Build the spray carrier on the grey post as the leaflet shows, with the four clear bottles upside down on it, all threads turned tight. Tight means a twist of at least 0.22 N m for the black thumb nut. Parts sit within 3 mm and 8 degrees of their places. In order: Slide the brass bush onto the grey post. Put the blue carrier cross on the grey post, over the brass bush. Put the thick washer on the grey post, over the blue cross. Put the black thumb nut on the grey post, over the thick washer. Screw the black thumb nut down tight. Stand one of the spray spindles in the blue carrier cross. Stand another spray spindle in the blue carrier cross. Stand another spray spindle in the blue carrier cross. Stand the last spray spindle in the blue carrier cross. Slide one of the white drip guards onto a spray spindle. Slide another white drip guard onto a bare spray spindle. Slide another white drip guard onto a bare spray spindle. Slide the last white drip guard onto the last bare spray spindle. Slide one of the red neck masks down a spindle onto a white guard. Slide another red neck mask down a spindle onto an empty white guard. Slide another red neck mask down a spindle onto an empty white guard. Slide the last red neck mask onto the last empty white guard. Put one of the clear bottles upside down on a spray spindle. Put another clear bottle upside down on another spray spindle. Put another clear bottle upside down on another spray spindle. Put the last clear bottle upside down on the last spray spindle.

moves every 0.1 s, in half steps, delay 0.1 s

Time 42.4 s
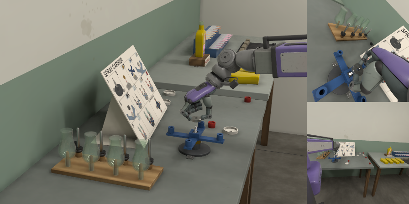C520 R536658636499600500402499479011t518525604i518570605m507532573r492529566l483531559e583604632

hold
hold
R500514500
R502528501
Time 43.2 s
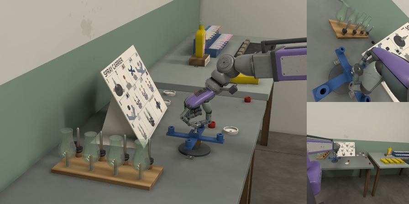C520 R536663637500600500402500479011t518525604i518570605m507532573r492529566l483531559e582607632

hold
hold
hold
R501512498
R501524498t499503499
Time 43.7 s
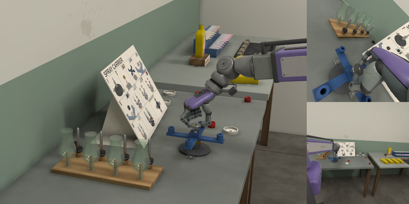C520 R535664637500600500402500479011t518525604i518570605m507532573r492529566l483531559e582608632

R501524498t500501500i500499500r500500499
R500512500t500499500i500501500r500499500
R502504501r499500500
Rt500499500i500501500r500500499
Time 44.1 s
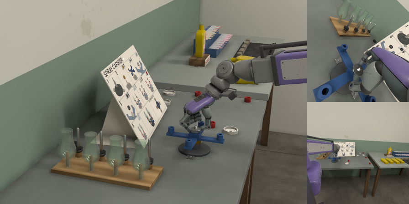C520 R535668636500600500402500479012t517525604i518571606m507532573r493529567l483531559e582612632

Rt500498500i500501500r500501500
Rt500497501i500503500
Rt499494502i499506500m500501504r500500503l500500502
Rm500502508r499500503
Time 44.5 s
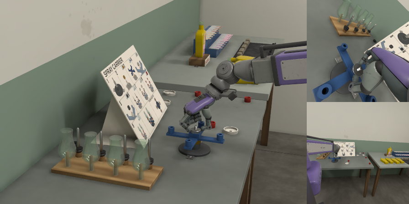C520 R536668637500600500402500479016t517522605i518573606m507532573r493530567l483531559e582612632

Rm500502510l500499506
Rm500503508r499500503l500500505
R500496500m500502506r500501503l500500506
R501486498r500501503l500500505
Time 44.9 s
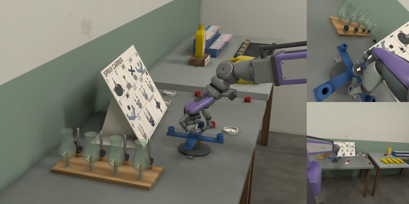C520 R536668637500600500402500479023t516518606i517578606m507535583r492530572l482531564e582612632

R501472498r500501503l500500504
R501456498m500501501r500501503l500501502
R500444500r499501503l500501502
R500438500l500501502
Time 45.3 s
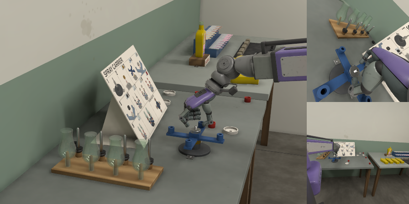C520 R536661636500600501402500479024t516518606i517578606m507536586r492531576l482531568e582606632

R502444501l500501502
R502466501r500500501l500501502
hold
hold
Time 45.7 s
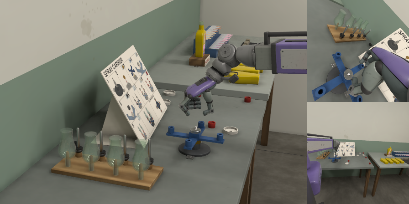C520 R536654636500600501402500479024t516518606i517578606m507537586r491532578l482532570e583600632

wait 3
Rt500499502i500503503m499501503
Rt501493508i501510510m499508512
Rt502484513i502519513m498533532
Rt499477513i504519511m500556534
Rt499480508i505513505m501555523
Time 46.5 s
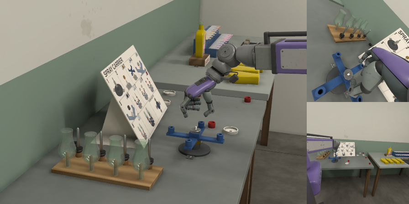C520 R536654637500600500402500479040t517512614i517587615m505545600r491532578l481532570e583600632

Rt498487503i505506501m502541507
Rt499494501i504504499m501520500
hold
R500498497t499502500m500499500
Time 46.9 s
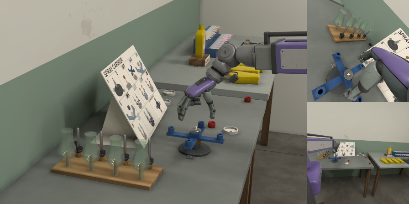C520 R536654637500600500402500479093t516491622i523601620m506602623r491532578l481532570e583600632

R489494485500506500500t499506500i500497501m500494500
R474490468500514500500t500509500i500494502m500490500
R457484446500524500500t500510500i500491503m500489500
R447480434500530500500t500510500i500493502m500489500
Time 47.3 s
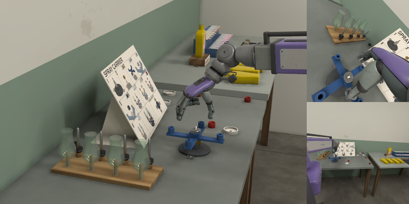C520 R533653634500600500402500483089t515496622i524600620m506599623r491532578l481532570e581599629

R440476423499536502500t500511500i500493502m500489500
R436476418499538502500t500510499i500492501m500489499
R434474417499538502500t500509500i500490501m500489500
R434474417500536500500t500506500i500489501m500495500
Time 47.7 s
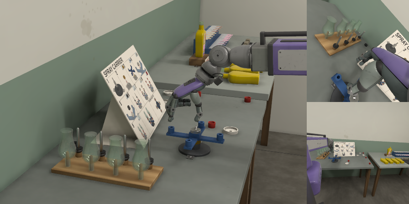C520 R521649618500600500400500508062t515510622i524589623m506583623r491532578l481532570e571595608

R440478426500534500500t500505500i500489500m500495500
R448482435499530502500t500505500i500496500
R468486459499520502500t500504500
Rt499500500i500498500
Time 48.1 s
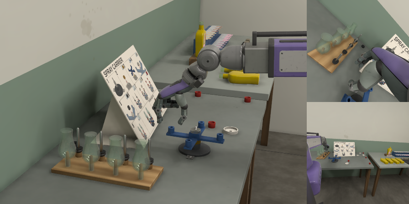C520 R511645605501600500404501527048t515516622i524578623m506578623r491532578l481532570e563593596

Rt500501500
Rt500497500i500501500
Rt500504499i500498500m500497500r500499498l501500499
Rt500501500i500499500m501500500r500500499l501500501 B501501499
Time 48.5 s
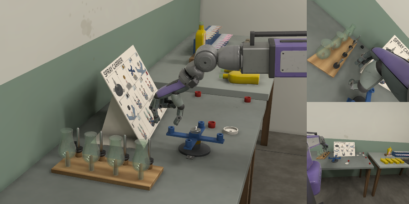C520 R509644603500600500405500531045t515517622i524577623m506577623r491532578l481532570e561592593

Rt500503500i500496500m500499500l501500500 B506507493
Rt499500500i500499500m500501500l500501501 B514516485
Rt499500500 B523525476
Rt500499500i500501500 B530533468
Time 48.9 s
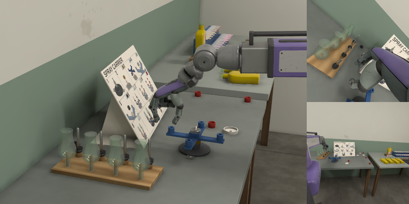C520 R507644604500600500406500533042t515519622i524575623m506576623r491532578l482532570e557592592

B537540461
B542545457
R498500499 B545548453
B546548452
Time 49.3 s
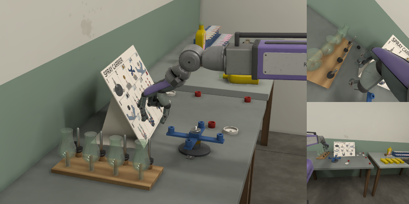C520 R498644606500600500409500543043t515518622i524576623m506576623r491532578l482533570e548592590

Rt500501500 B546548452
B543546455
B539542458
B534536464
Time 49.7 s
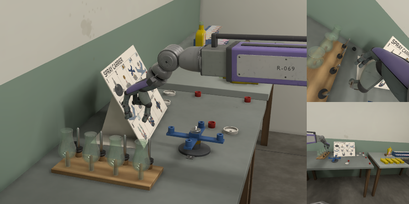C520 R485644610500600500416500554043t515518622i524576623m506576623r491532578l482533570e533592587

B527529472
B518520481
B509511489
hold
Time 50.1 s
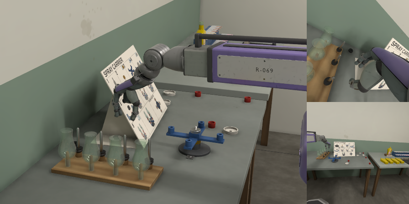C520 R477644613500600500421500561043t515519622i524576623m506576623r491532578l482533570e523592587

hold
hold
hold
R499472502
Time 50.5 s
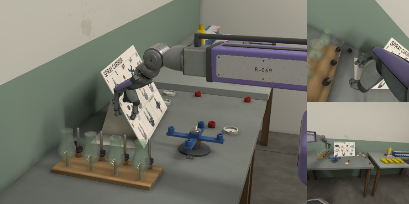C520 R477644614500600500421500562043t515519622i524576623m506576623r491532578l482533570e523592587

R498444503500502500500
R490416507500504500500
R478406513500508500500
R461402523500514500500
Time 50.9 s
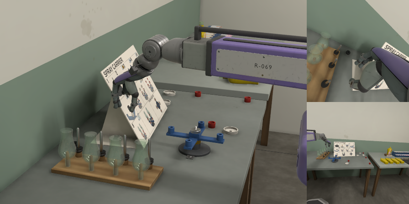C520 R476636615500600500422500563043t515519622i524576623m506576623r491532578l482533570e522585587

R444406533500520500500
R425422542500526500500
R412440549502530501500
R404460553502532501500
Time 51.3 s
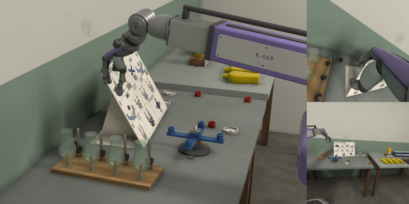C520 R464617621500600499432501574043t515519622i524576623m506576623r491532578l482533570e504568592

R403480555502534501500
R407514553500534500500
R417550546502528501500
R437582535502522501500
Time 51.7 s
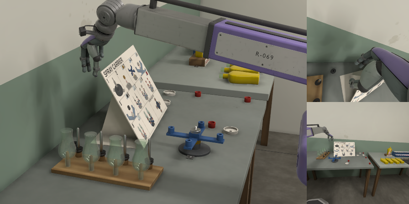C520 R447614630500600500448501585043t515519622i524576623m506576623r491532578l482533570e487567597

R455600527502516501500
R471612519502512501500
R481616513502508501500
R487618508
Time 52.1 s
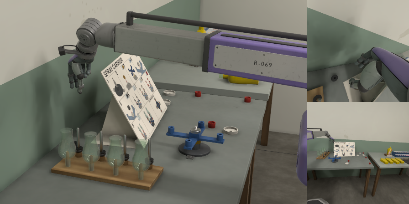C520 R436632636501600500459500591043t515519622i524576623m506576623r491532578l482533570e474582601

R492616504500504500500
R496610502
R499602502
R500586503
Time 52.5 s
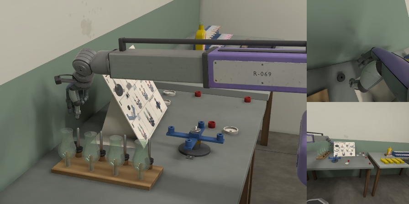C520 R434655637501600500462500592043t515519622i524576623m506576623r491532578l482533570e470602602

R502568501
R500538500
R501516498
hold
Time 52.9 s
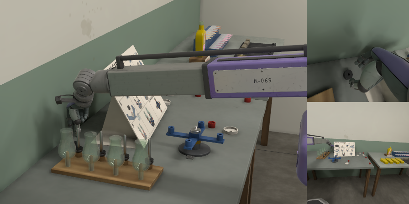C520 R434669637501600500462500592043t515519622i524576623m506576623r491532578l482533570e470614602

hold
hold
R498518503499516502500
R495540504499528502500
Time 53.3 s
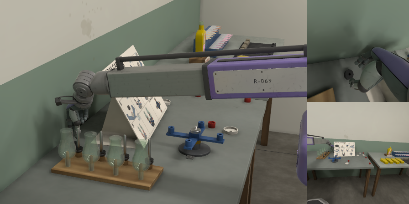C520 R433670637500600500462500593043t515519622i524576623m506576623r491532578l482533570e470615602

R495552504500524500500
R499544502t500502500i500497500m500498500
R502530501500502500500t500505500i500493500m500495500
R503518500
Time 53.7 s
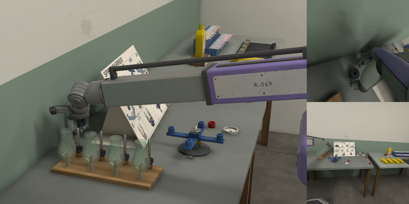C520 R432679638500600500474500597039t515520622i524574623m506574623r491532578l482533570e465623602

Rt500505500i500493500m500495500
Rt500504500i500493500m500495500
Rt500504500i500493500m500495500
Rt500504500i500493499m500495500
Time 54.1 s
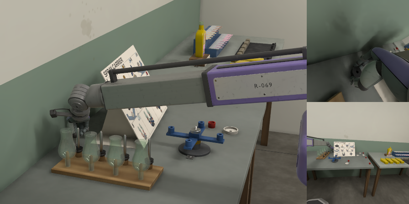C520 R432681638500600500474500597028t515525622i524566623m506568623r491532578l482533570e466624602

Rt500500499i500498500m500497500
Rt500506498i499497499m500498499l501500500
Rt501512497i499495499m500497498r500499496l501499497
Rt502515496i499493499m500496498l502499496
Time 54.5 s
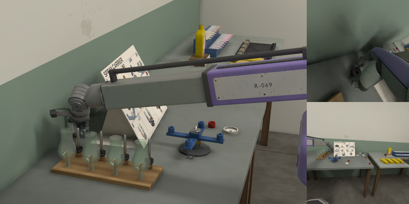C520 R432680638500600500474500597026t515524622i524564623m506567623r491532578l482533570e466624602

Rm500495498r500499496
Ri499492498m500494498r500499496l502500496
Rt501512497r500499496l501499496
Rr500499496
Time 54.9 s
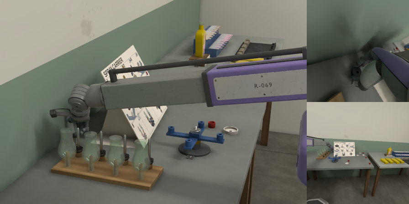C520 R432680638500600500474500597025t515526622i524564623m506567623r491530574l483532565e466624602

Rr500499496l501499496
R503492500r500499496l501500496
R503482500
R503462500t502513497r500499496l500500497
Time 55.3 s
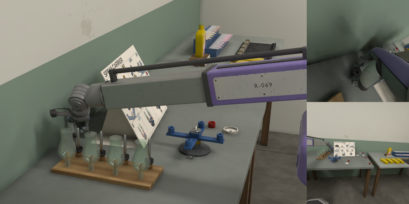C520 R433680638500600500474500597025t515526622i524564623m506567623r492529569l484531560e466624602

R502444501
R502424501r500500496l500500498
R502404501
R501388498
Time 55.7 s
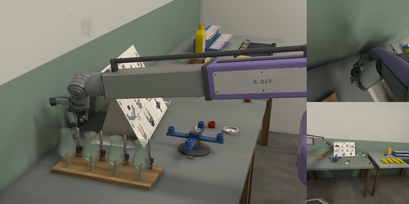C520 R433669638500600500474500597025t515526622i524564623m506567623r492528566l483531557e466616602

R501378498r500500497
R503376500
R502374501
R502374501
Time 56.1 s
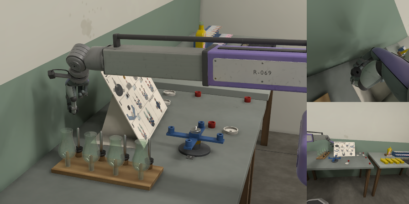C520 R433643638500600500474500597025t515526622i524564623m506567623r492528564l483531556e466591601

R502374501
R504372501
R506374502
R524384505
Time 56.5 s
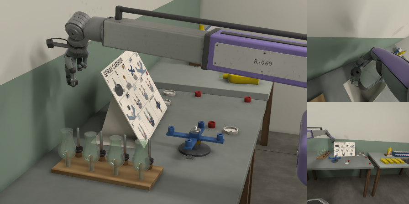C520 R433622638500600500474500597025t515526622i524564623m506567623r492528564l483531556e466576601

R552404513500498500500
R583438521500496500500
R605480530500494500500
R615514532500494500500t503513496
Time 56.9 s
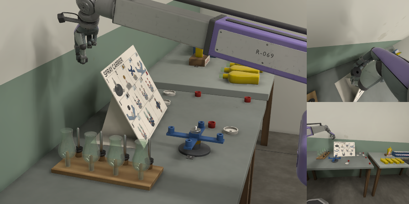C520 R443606641500600500473500596025t515526622i524564623m506567623r492528564l483531556e474560603

R617530534500494500500
R618534532500494500500
R618536532500494500500
R618536532500494500500
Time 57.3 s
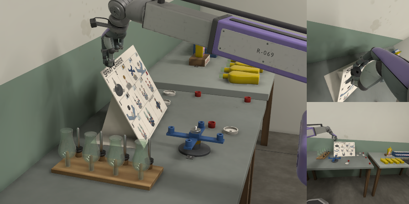C520 R465612647500600500469500595025t516526622i524564623m506567623r492528564l483531556e496564608

R615534532500494500500
R616536531
R616536531501496498500
R616534531501494498500
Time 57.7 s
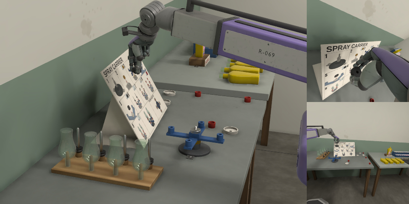C520 R487619654499600500465500594025t516526622i524564623m506567623r492528564l483531556e517570613

R617534534501494498500
R615538532500494500500
R611546532500494500500
R600560526
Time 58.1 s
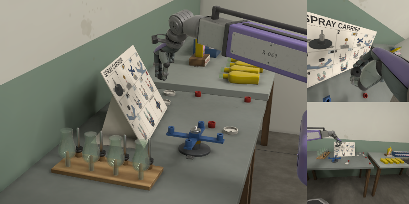C520 R509626661499600500461500592025t516526622i524564623m506567623r492528564l483531556e538577617

R583578521501496498500
R558588515
R533590509
R513568502500500500500
